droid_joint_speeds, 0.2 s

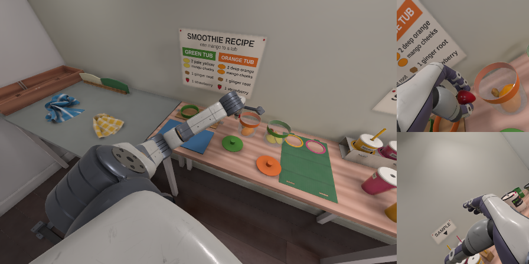R joints -10 26 44 131 -103 40 -134, 460 -388 355, 71 70 -2, 66 -66 36, 96, tips 15 -12 123, 21 106 124, 4 106 125, -13 107 122, -28 104 102. L joints 30 37 -18 102 7 -77 44, 647 374 133, 28 13 -95, -86 -40 -31, 25, tips 15 -24 124, 24 -60 126, 6 -67 125, -10 -41 61, -21 -40 55. Torso joints 665. Base. Head 48 45. Camera 104 61 599, 47 53 -71, 75 -67 0

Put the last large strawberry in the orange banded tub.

[0.00, 0.00, 0.00, 0.00, 0.00, 0.00, 0.00, 0.00, 0.000, 0.000, 0.000, 0.000, 0.000, 0.000, 0.000, 0.000, 0.000, 0.000, 0.000, 0.000, 0.000, 0.000, 0.000, 0.71, -0.36, -0.50, -0.74, 0.00, -0.10, -0.55, 0.90, 0.000, 0.000, 0.000, 0.000, 0.000, 0.000, 0.000, 0.000, 0.000, 0.000, 0.000, 0.000, 0.000, 0.000, 0.000, 0.000, 0.000, 0.000, 0.00, 0.00, 0.00]
